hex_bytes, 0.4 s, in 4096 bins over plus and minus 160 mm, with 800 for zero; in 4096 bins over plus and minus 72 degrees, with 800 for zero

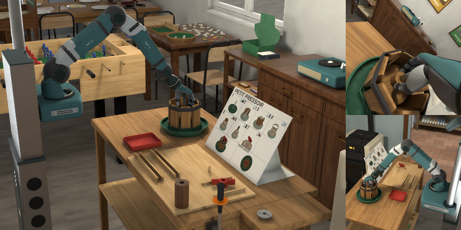R 56 914 2401, 0 100 -2, 89 1 45, 34, tips 16 23 125, 21 72 126, 4 71 125. Base. Camera 1882, 0 37 93, 100 0 0

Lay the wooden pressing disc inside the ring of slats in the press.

8008008008008008008238007608048038778037FE86D803800800800
